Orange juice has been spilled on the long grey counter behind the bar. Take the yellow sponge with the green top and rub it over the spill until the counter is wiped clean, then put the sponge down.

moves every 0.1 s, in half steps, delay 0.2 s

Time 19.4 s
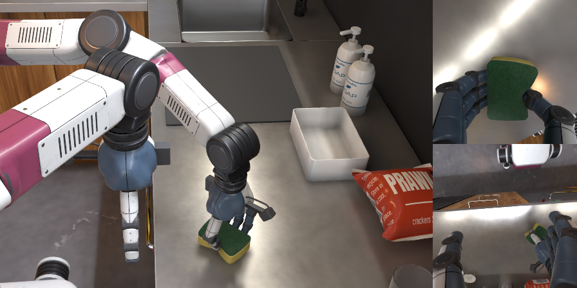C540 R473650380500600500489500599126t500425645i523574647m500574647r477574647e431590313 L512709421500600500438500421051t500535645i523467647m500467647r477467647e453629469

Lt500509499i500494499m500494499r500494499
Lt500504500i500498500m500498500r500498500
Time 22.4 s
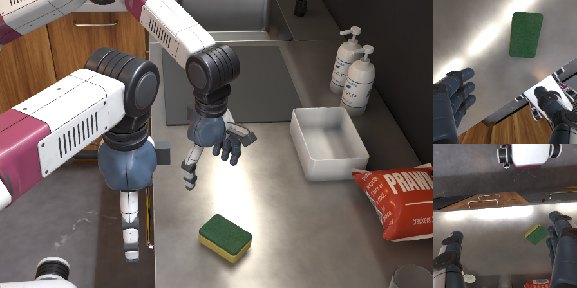C540 R473650380500600500489500599126t500425645i523574647m500574647r477574647e431590313 L502682441500600500438500421092t500555645i523446647m500446647r477446646e445605493

hold
hold
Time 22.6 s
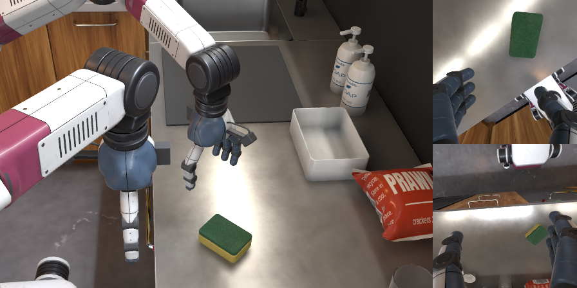C540 R473650380500600500489500599126t500425645i523574647m500574647r477574647e431590313 L502682441500600500438500421092t500555645i523446647m500446647r477446646e445605493

done
